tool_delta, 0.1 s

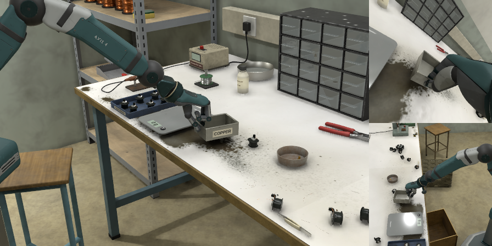R 20 596 1324, 13 99 4, 97 -14 20, 0, tips 15 40 124, 17 50 125, 6 44 67. Camera 656, -2 40 92, 100 5 0

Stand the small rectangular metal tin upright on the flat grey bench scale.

R500502482500500500501t504529485i507470483m500500497
